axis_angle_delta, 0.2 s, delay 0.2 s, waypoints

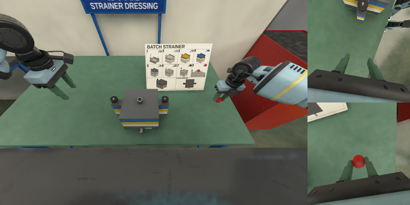R 507 -372 106, 1 0 -100, 1 -100 0, 35. L 435 349 254, 1 0 -100, -100 1 -1, 54. Base. Head 0 54. Camera 151 0 570, 58 0 -81, 0 -100 0

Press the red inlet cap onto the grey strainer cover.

right position: -0.7 2.7 3.6; rotation: 0.22 0.97 0.07 0.3; gripper: 2.5
left position: -0.1 0.0 0.0; rotation: -0.45 0.26 0.86 0.9
base: 0.0 0.0 0.0
head: -0.1 0.0
